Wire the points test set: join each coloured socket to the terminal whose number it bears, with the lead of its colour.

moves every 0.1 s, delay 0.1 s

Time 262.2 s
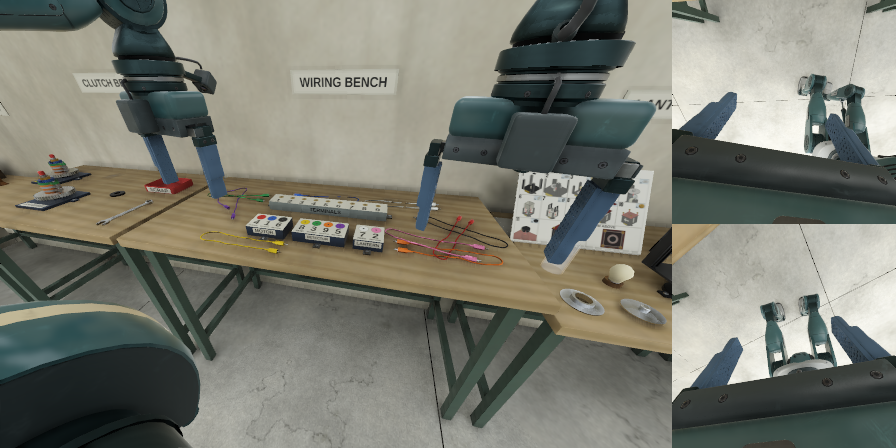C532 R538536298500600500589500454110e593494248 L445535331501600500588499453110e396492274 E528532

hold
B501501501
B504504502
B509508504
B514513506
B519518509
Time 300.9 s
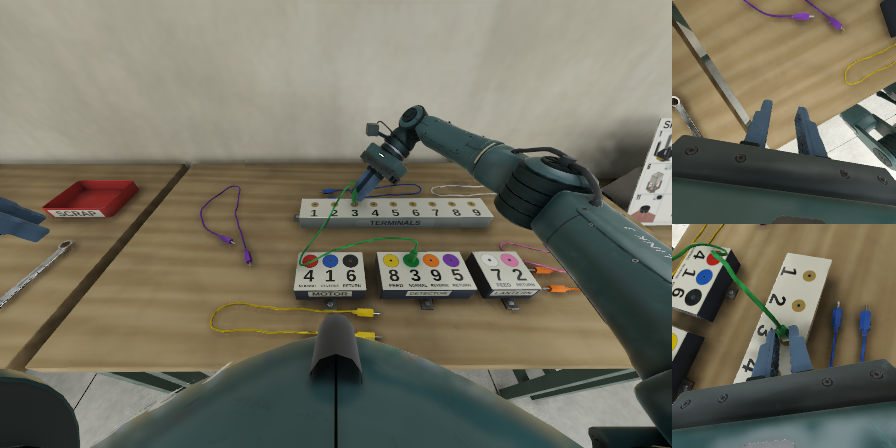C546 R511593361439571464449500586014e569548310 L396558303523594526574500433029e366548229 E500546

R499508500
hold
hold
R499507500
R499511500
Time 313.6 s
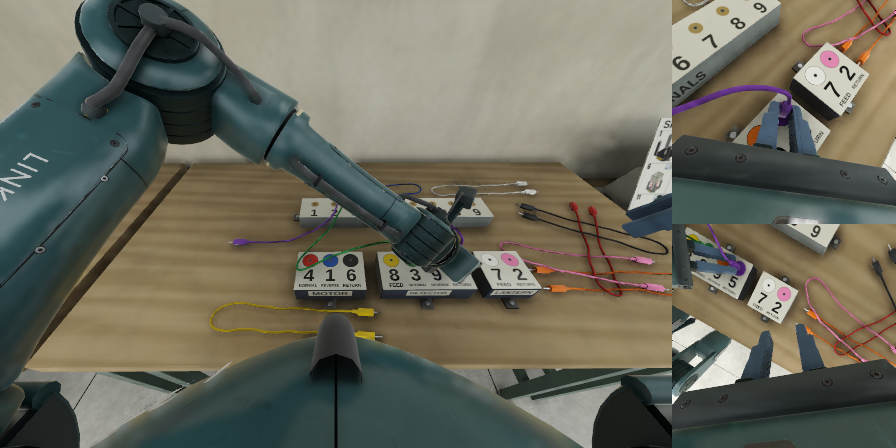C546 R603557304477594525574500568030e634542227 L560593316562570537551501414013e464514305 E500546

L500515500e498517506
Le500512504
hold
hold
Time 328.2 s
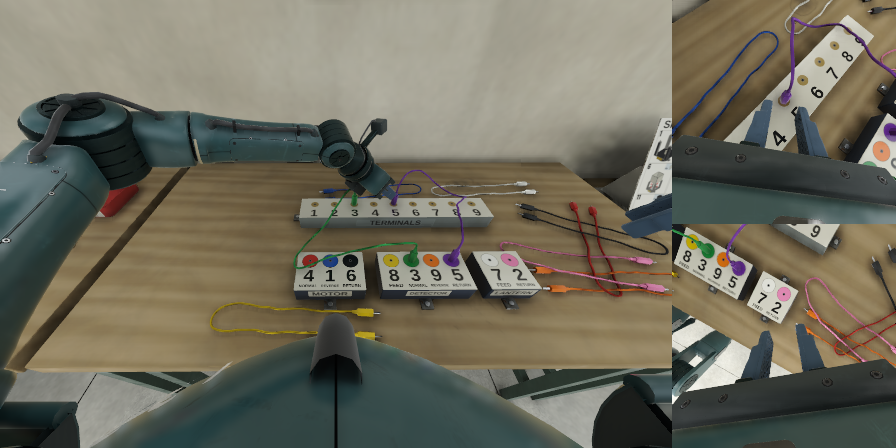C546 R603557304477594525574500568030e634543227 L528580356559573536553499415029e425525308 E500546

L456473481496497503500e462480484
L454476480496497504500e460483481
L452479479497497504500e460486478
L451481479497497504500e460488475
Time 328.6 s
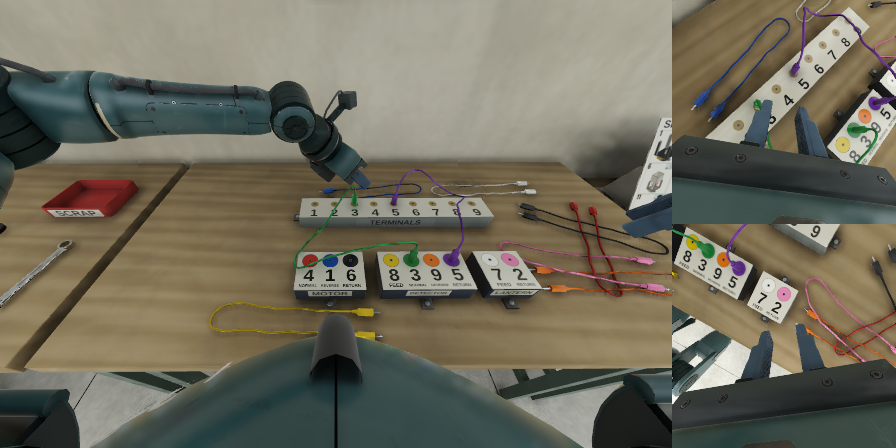C546 R603557304476594525574500568030e634543227 L509568348553577535556498417029e408518300 E500546

L451484480496497504500e461491473
L450485480496497504500
L449487479496497503500
L449488479496497503500
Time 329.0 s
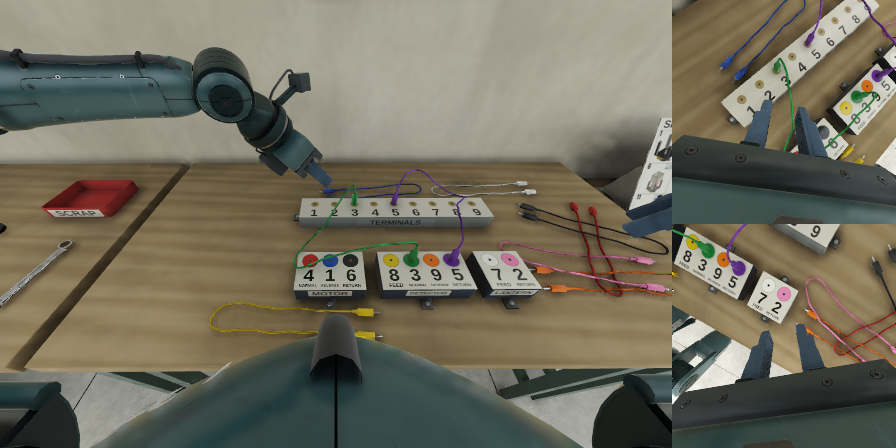C546 R603557304476594525574500568030e634543227 L488562339548581534560498420029e392516288 E500546

L449490479496497504500
L448491479496497504500e469504463
L448492479496497504500
L447493479497497504500
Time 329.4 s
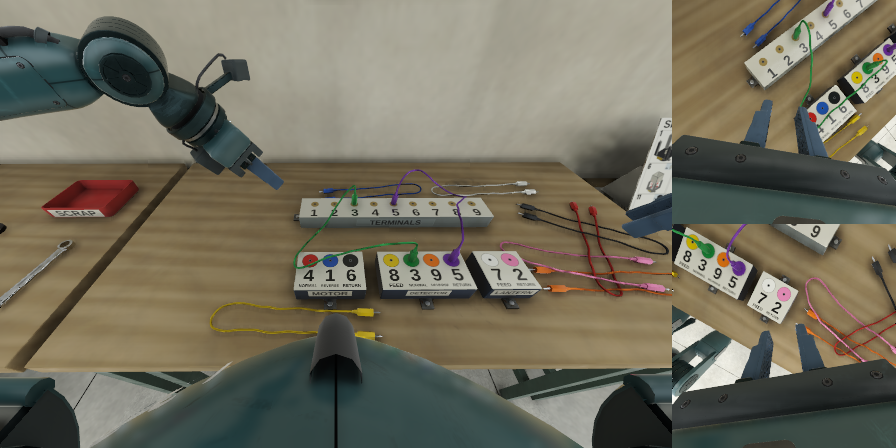C546 R603557304476594525574500568030e634543227 L467557331542585532564497423029e378518273 E500546

L447494479497497504500
L447495479496497504500
L447496478496497504500
L447497479497497504500
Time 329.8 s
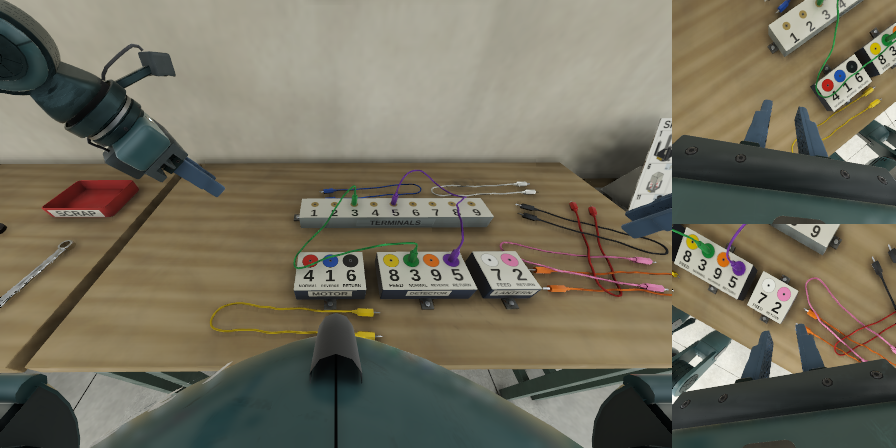C546 R603557304476594525574500568030e634543227 L445555322536588530567497426029e369526256 E500546

L447498479497497504500
L447499479496497504500
L447500479496496504500
L447501479497496504500
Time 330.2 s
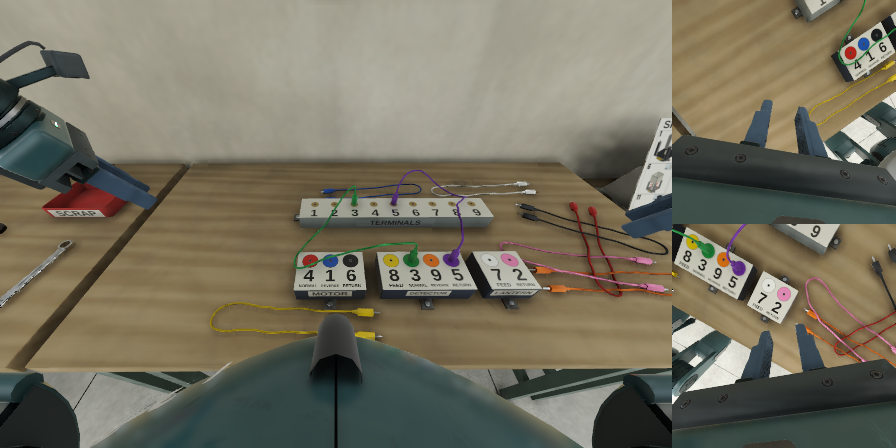C546 R603557304476594525574500568030e634543227 L424554313530591528571498429029e365534241 E500546

L446503479497497504500
L448505479497497504500e501520473
L458507483497498503500e501517479
L470508488498498502500e502514487
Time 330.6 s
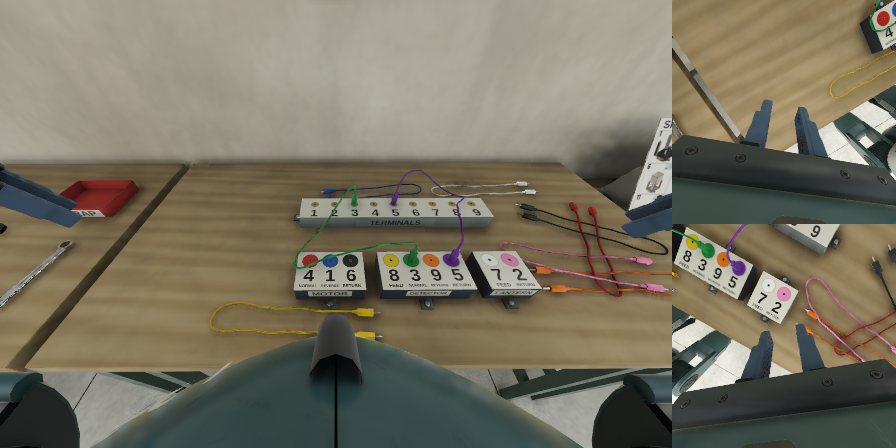C546 R603557304477594525574500568030e634543227 L402555305524593527574500433029e365542229 E500546

L484505494
L494502498
hold
hold
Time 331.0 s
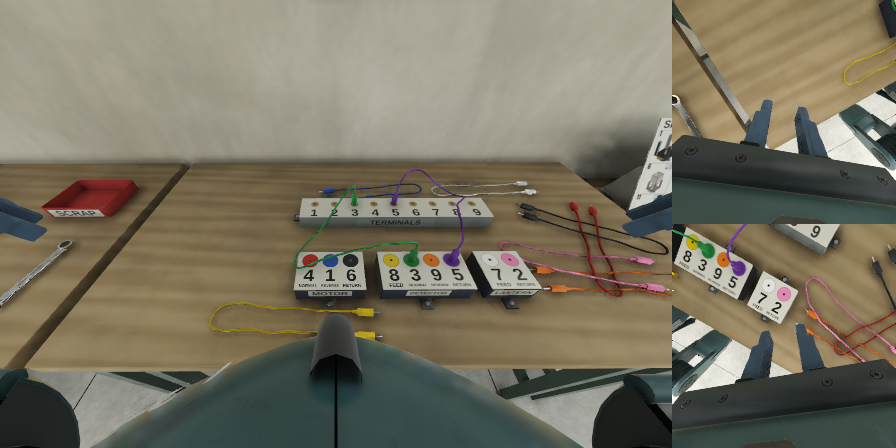C546 R603557304477594525574500568030e634543227 L396557302523594526575500434029e365544227 E500546

hold
B501497500
B502493500
B503488500
B505483500
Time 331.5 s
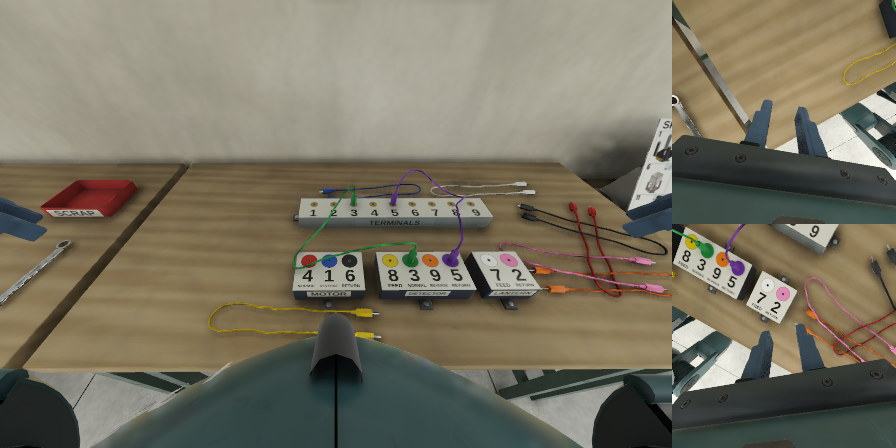C546 R603557304477594525574500568030e635543227 L396557303523594526575500434029e366544227 E500546

B506478501
B507474501
B508470501
B509467500
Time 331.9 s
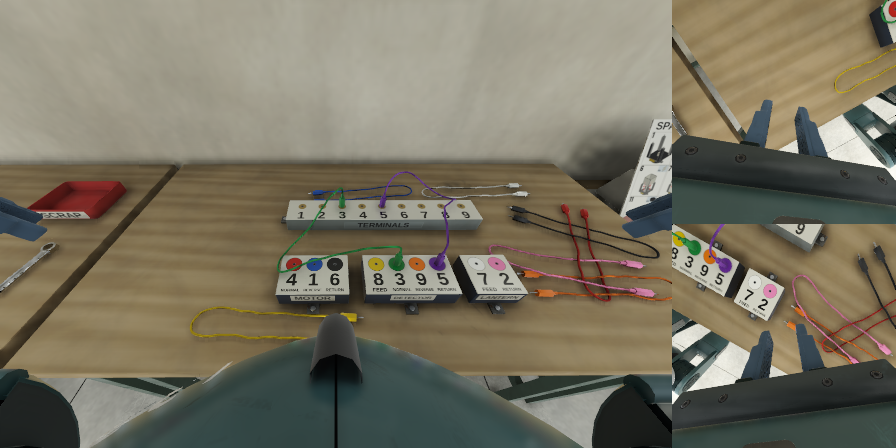C546 R603557304477594525574500568030e636543227 L396557303523594526575500434029e367544228 E500546

B510465500
B510463501
B510462501
B510462501
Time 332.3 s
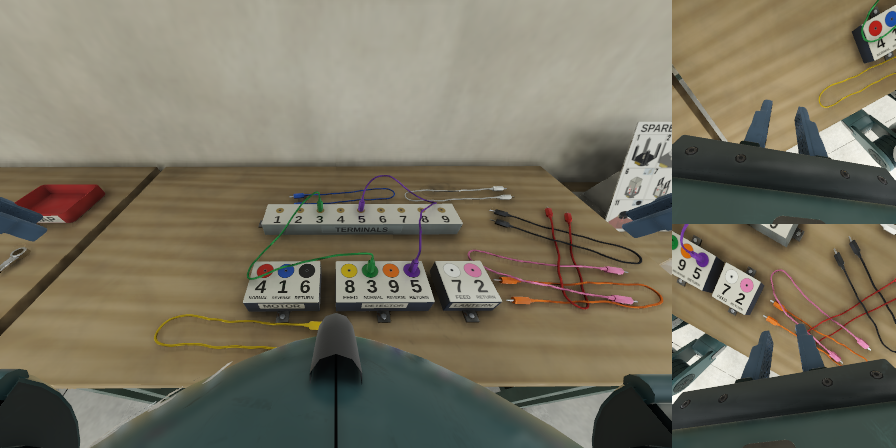C546 R603557304477594525574500568030e636543227 L396557303523594526575500434029e367544228 E500546

B511462500
B510463501
B510465501
B509467501
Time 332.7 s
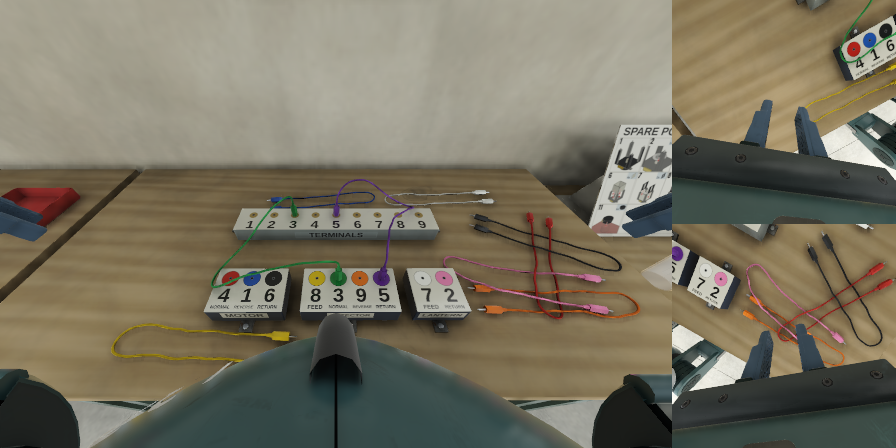C546 R603557304477594525574500568030e636543227 L396557302523594526575500434029e367544227 E500546

B508470500
B507474500
B506478500
B505482501
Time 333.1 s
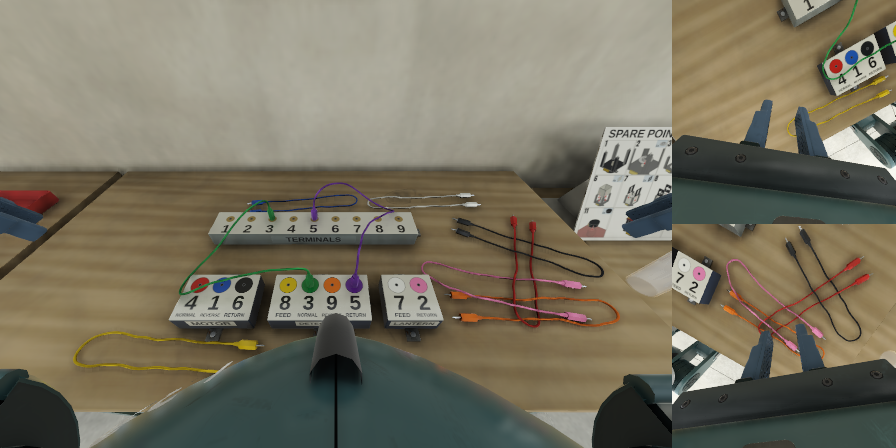C546 R603557304476594525574500568030e635543227 L396557303523594526575500434029e366544228 E500546

B504487501
B502492500
hold
hold
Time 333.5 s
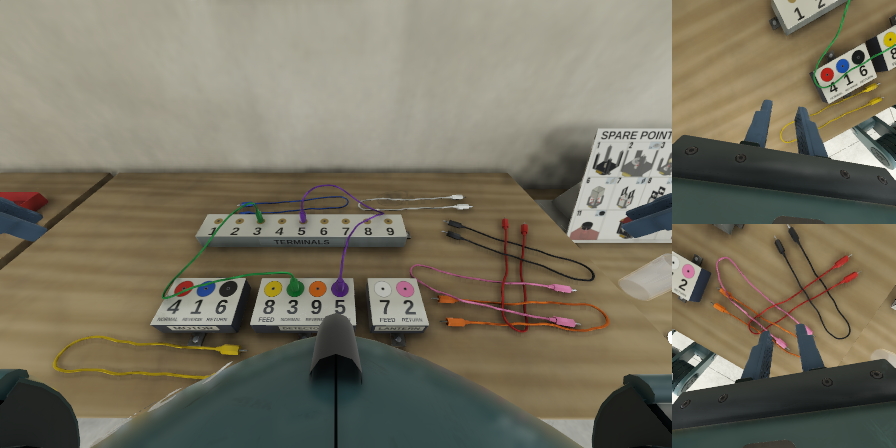C546 R603557304476594525574500568030e634543227 L396557302523594526575500434029e365544227 E500546

hold
hold
hold
R499500502499503502500
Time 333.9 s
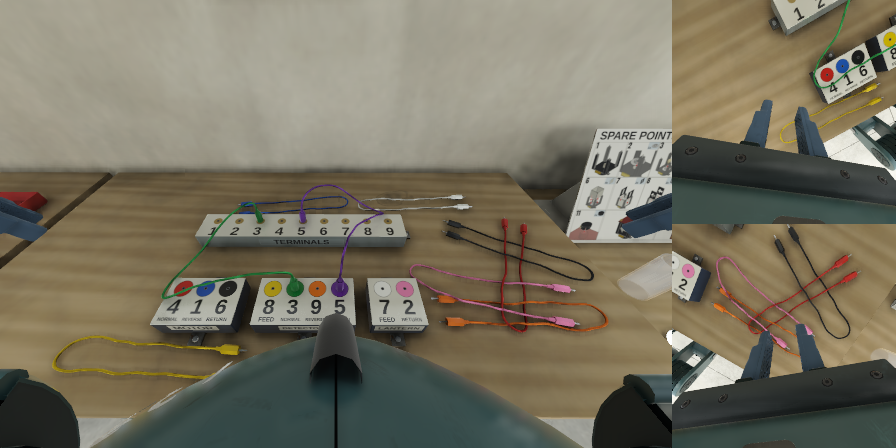C546 R603557304477594525574500568030e634543227 L396557303523594526575500434029e365544227 E500546

R498500505498508503500
R497501509497512505500
R496501512497515507500
R496501512496517508500
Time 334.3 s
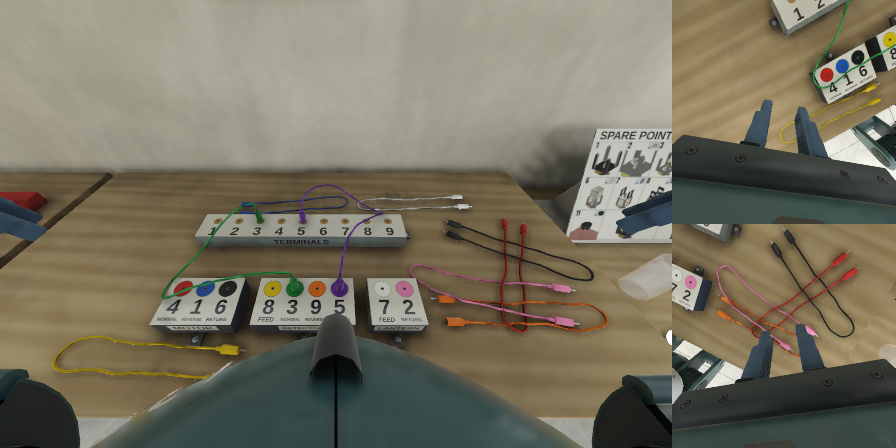C546 R602557306475593525581506558030e634541229 L396557303523594526575500434029e365544227 E500546

R496501512496517508500
R496502512496517508500
R495502513496517508500
R495502512496517508500
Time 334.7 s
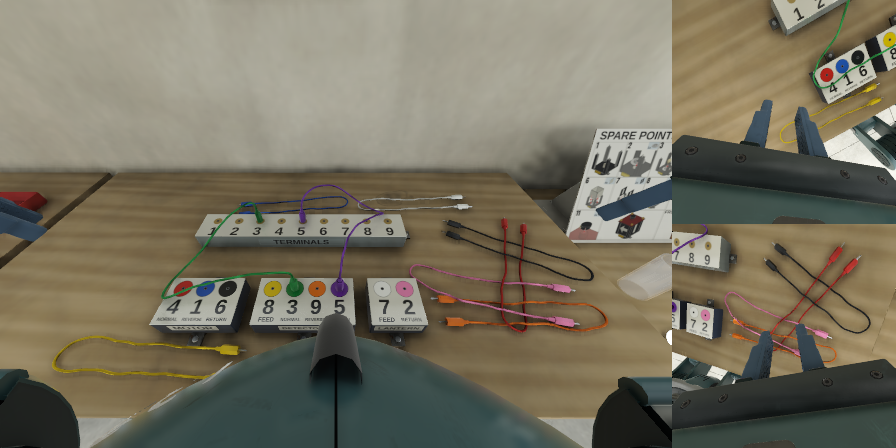C546 R600558311471592527591517538030e635540231 L396557303523594526575500434029e365544227 E500546

R496502512495517508500
R496503512495517509500
R496504512495516509500
R496504512495516508500
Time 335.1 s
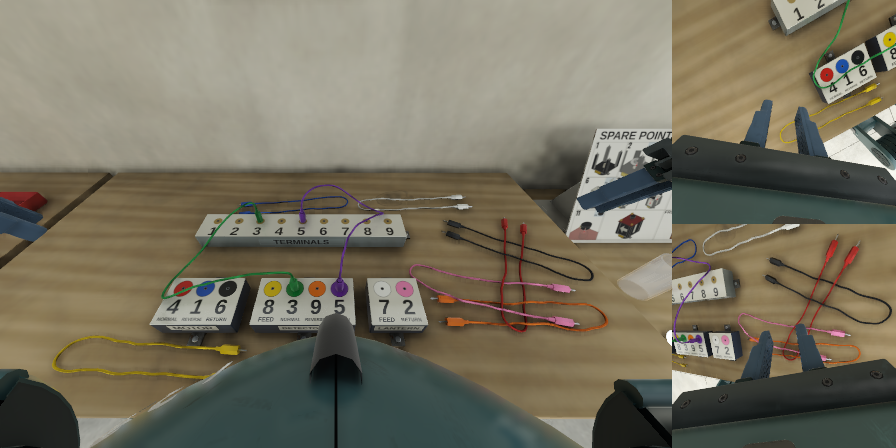C546 R598559317467590528594532509030e635539234 L396557303523594526575500434029e365544227 E500546

R496504512495516508500
R496504511494516508500
R496505511494516509500
R496505511494516509500
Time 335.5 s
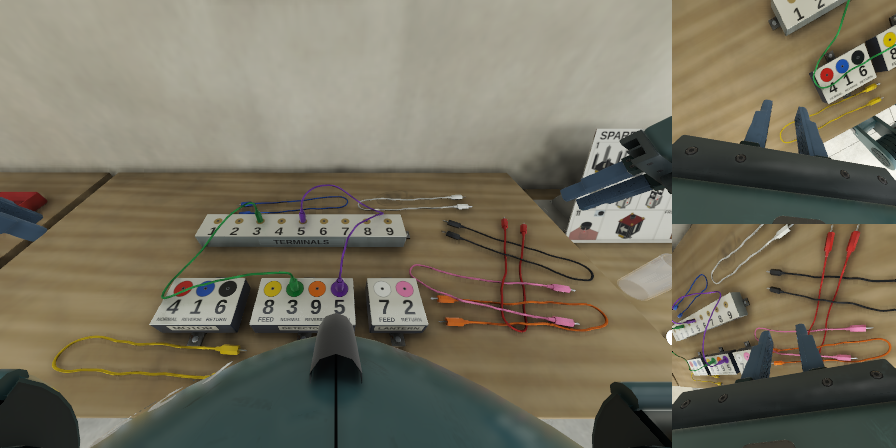C546 R596561322463588529589542484030e635538237 L396557303523594526575500434029e365544227 E500546

R496505512494516509500
R496505511494516509500
R497506511494516508500
R497506511493516508500
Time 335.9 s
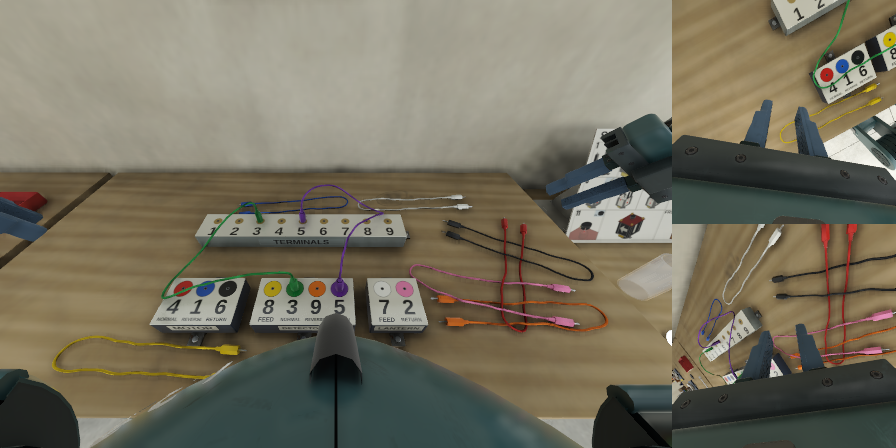C546 R595563326459586531576551460030e634537239 L396557303523594526575500434029e365544227 E500546

R496507511493515509500
R496508510493515509500
R497508510493515509500
R497508510493515509500
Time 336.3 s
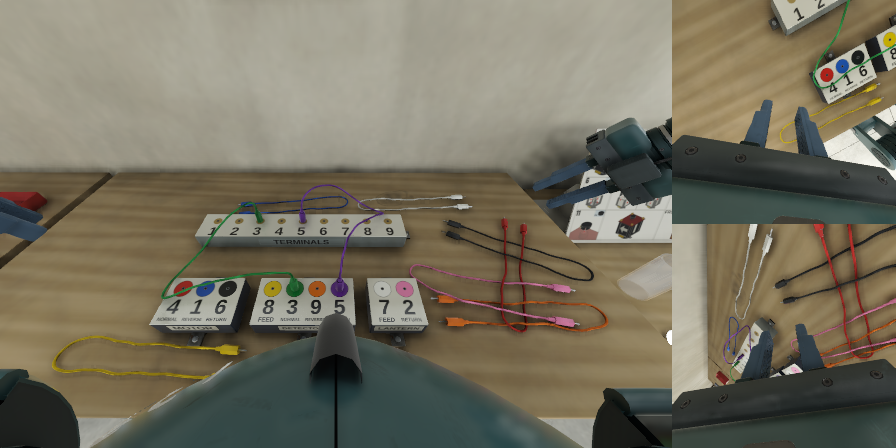C546 R593566331456584532559554439030e634537242 L396557303523594526575500434029e365544227 E500546

R497508510493515509500
R497508509492515509500
R497509508492515509500
R497510508492515509500
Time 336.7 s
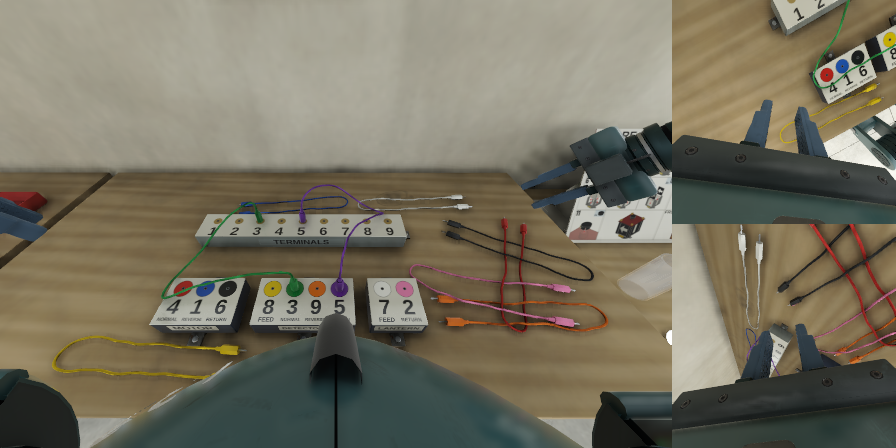C546 R592570334452582532539553424030e634537244 L396557303523594526575500434029e365544227 E500546

R498510508492515509500
R498510508492515510500
R498510507492515510500
R498511507492514509500
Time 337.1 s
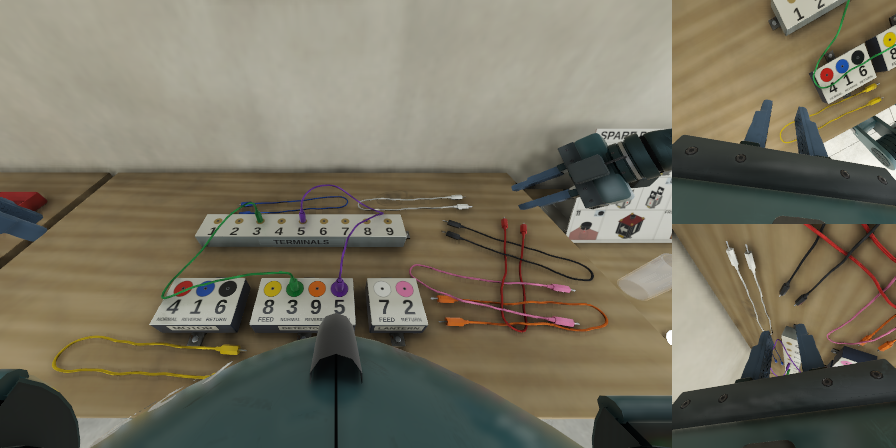C546 R591574338448579534511545412030e634537246 L396557303523594526575500434029e365544227 E500546

R498511506491514509500
R498512506491514509500
R499512505491514510500
R499512504491513510500e499498503
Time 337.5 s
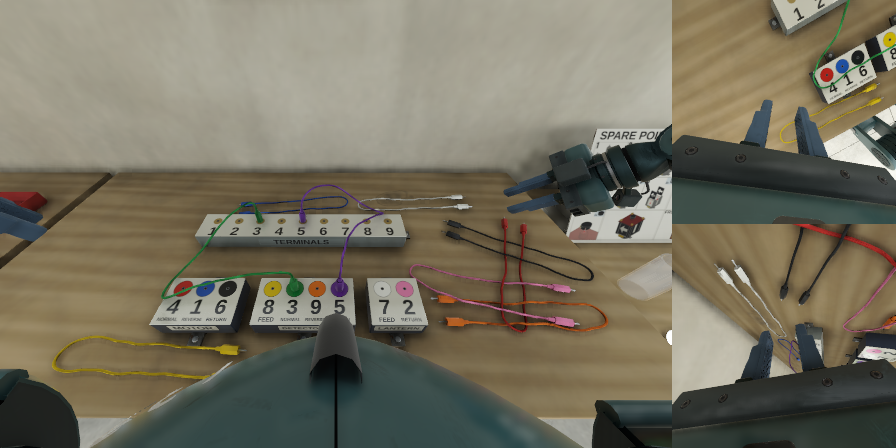C546 R590579341446576535487533407030e634538247 L396557303523594526575500434029e365544227 E500546

R500512504491513510500
R499512504490514509500
R500513503490514509500
R500512503490513510500
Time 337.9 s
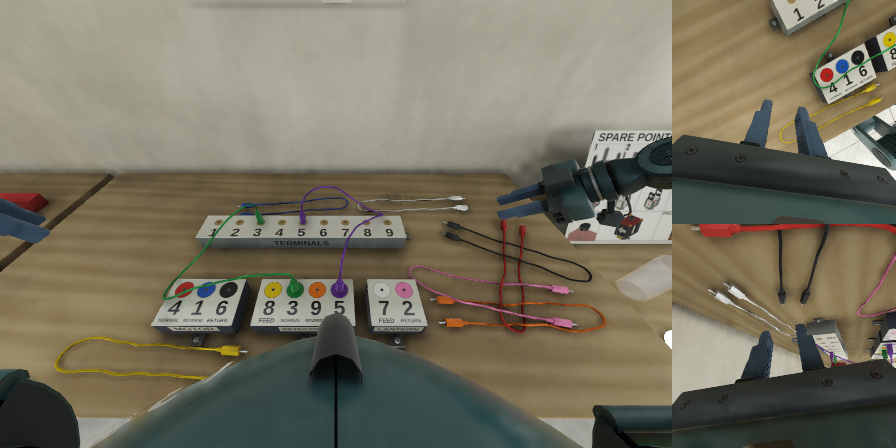C546 R589585342442573536464516408030e633538248 L396558303523594526575500434029e365545227 E500546

R500514502491512510500
R499515502493509507500
R500515501496505503500
R500510501498502501500
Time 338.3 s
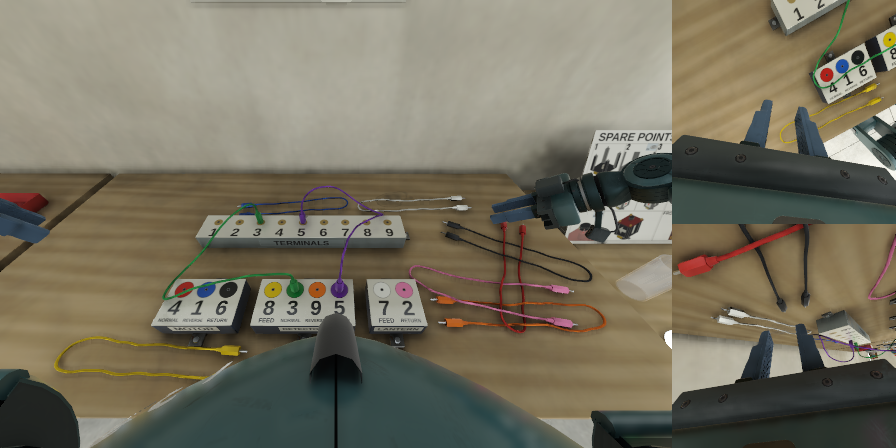C546 R589591343439571536450502413030e633539249 L396558303523594526575500434029e365545227 E500546

R500504500
hold
hold
R488509508501498500500
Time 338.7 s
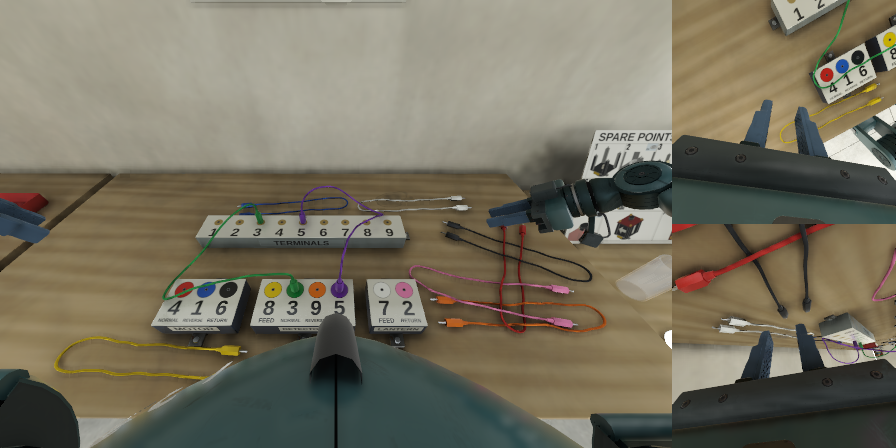C546 R589593343439571536448500414030e633539250 L396558303523594526575500434029e365545227 E500546

R476519516501496500500
R470524520500494500500
R473523518500495500500
R482519512
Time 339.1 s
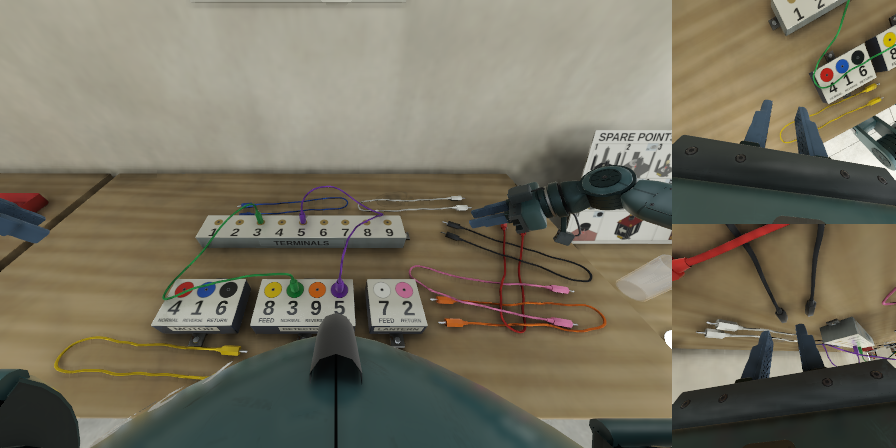C546 R580601349437570533454500411030e630542261 L396558303523594526575500434029e365545227 E500546

R492516505
R498513501
R500511500
hold
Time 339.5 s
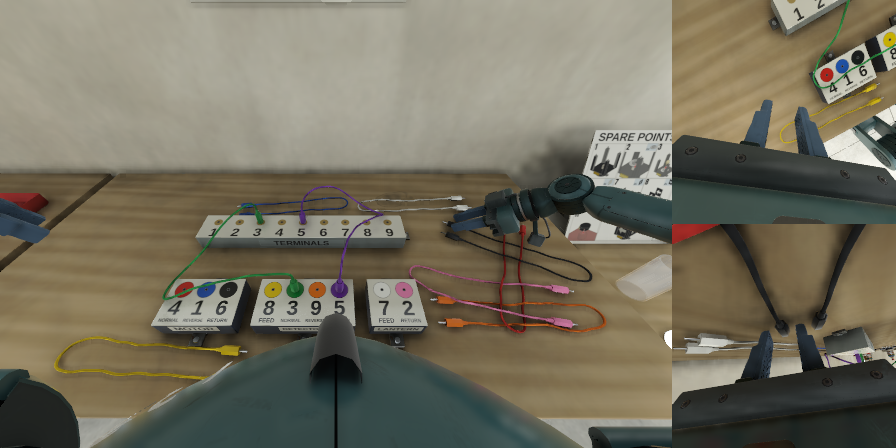C546 R576607351437570532455500411030e628544264 L396558303523594526575500434029e365545227 E500546

hold
hold
hold
R500501500500500499470
hold
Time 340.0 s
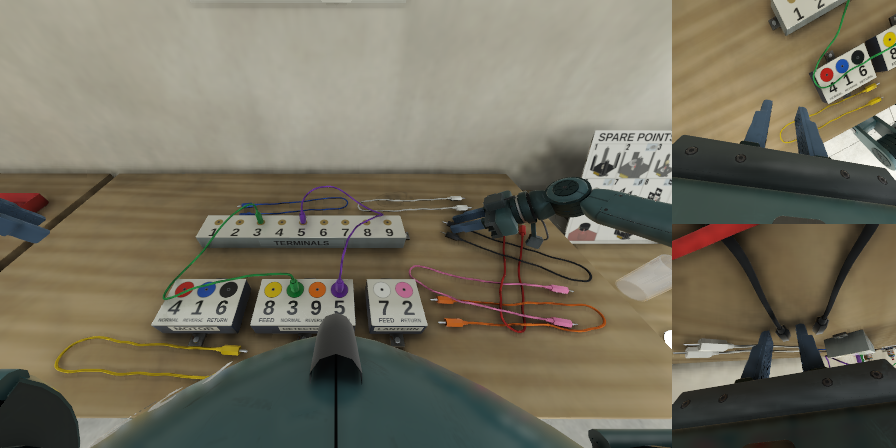C546 R576608351437570532455500411024e628544265 L396558303523594526575500434029e365545227 E500546

hold
hold
hold
hold
R501490501
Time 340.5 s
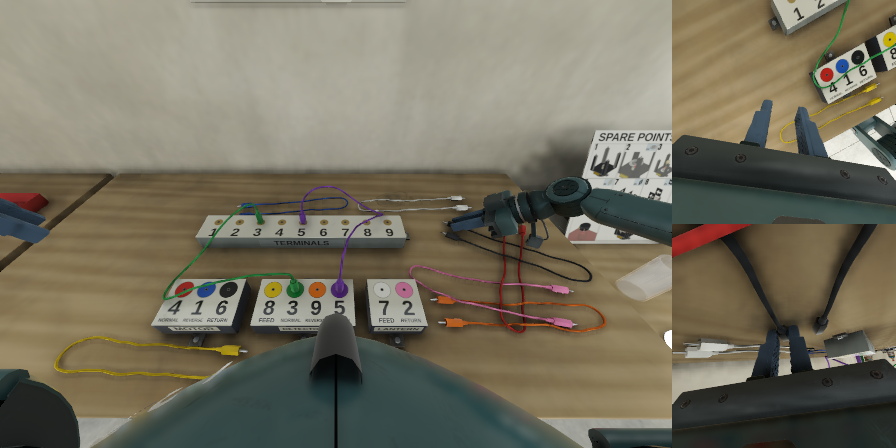C546 R576608351437571532455500411014e628544264 L396558303523594526575500434029e365545227 E500546

R501477501
R503461503500505500500
R505452505500510501500
R509448510500514501500e504484489 Le500500501
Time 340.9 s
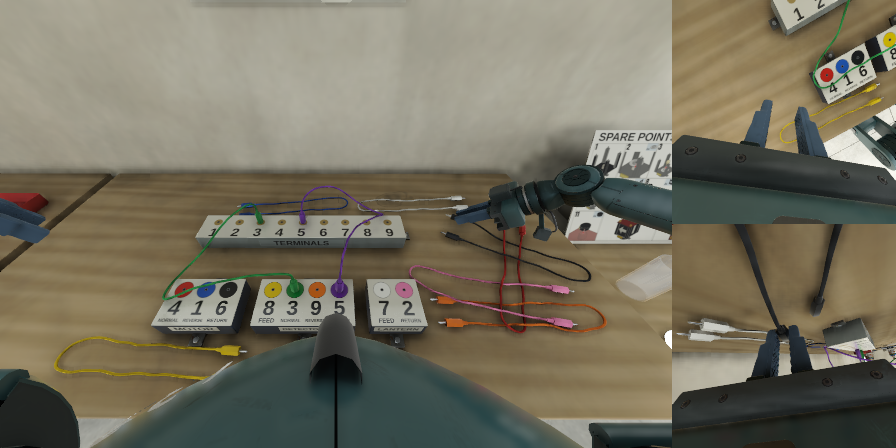C546 R577599352438571534452501412014e629541262 L396558303523594526575500434029e365545227 E500546

R513449514500515501500
R518453520501516501500
R522458526501516501500
R527465532502516501500
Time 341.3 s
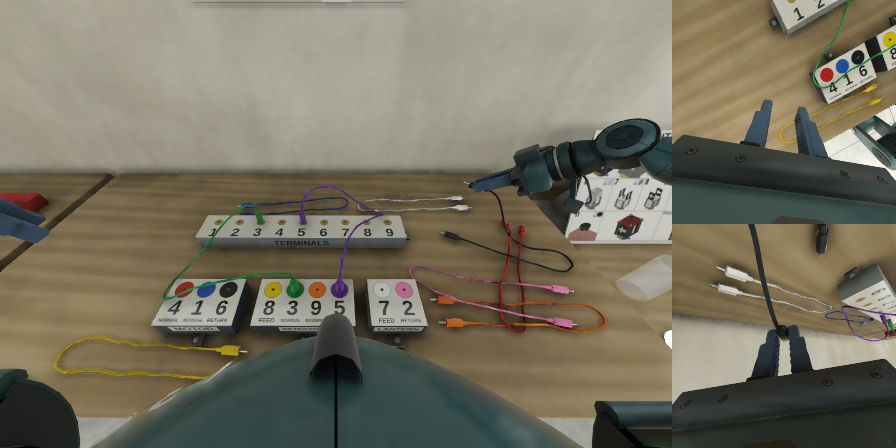C546 R584576359448570549432501426014e630535260 L396558303523594526575500434029e365545227 E500546

R531472536502516502500
R534483540502517502500
R535493540503516502500
R527505531502511502500e492499516
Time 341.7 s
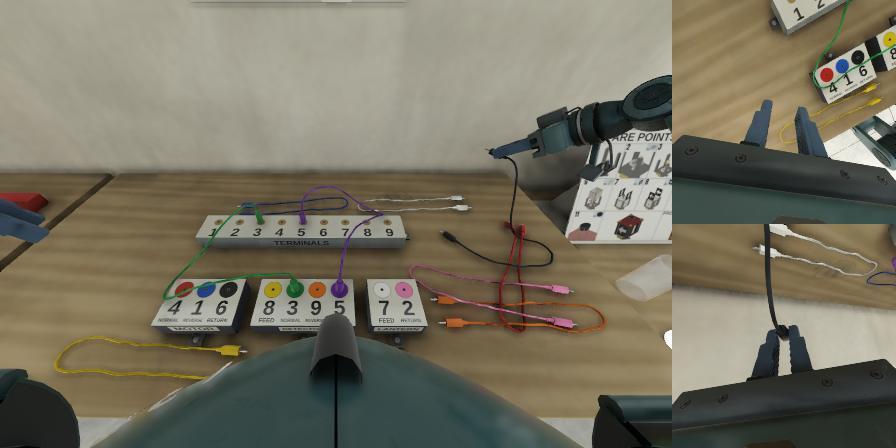C546 R597566375459567561417500444014e627533267 L396558303523594526575500434029e365545227 E500546

R518513520501507501500e494500512
R509511510
hold
hold
